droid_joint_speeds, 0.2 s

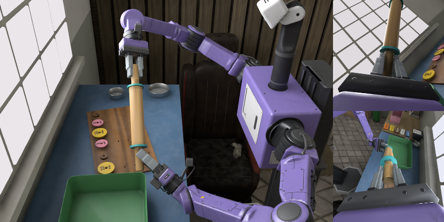R joints 116 29 94 65 113 96 -99, 557 -29 1187, -2 77 -64, 91 27 30, 26. L joints 101 73 53 121 -104 61 90, 544 189 1010, 71 -55 45, 0 -63 -77, 26. Torso joints 643. Base. Camera 525 987 1734, -6 -82 -57, -100 7 0

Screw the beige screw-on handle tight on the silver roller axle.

[0.08, -0.01, -0.16, -0.02, 0.17, -0.05, 1.98, 1.00, 0.00, 0.00, 0.00, 0.00, 0.00, 0.00, 0.00, 1.00, 0.000, 0.000, 0.000, 0.00]
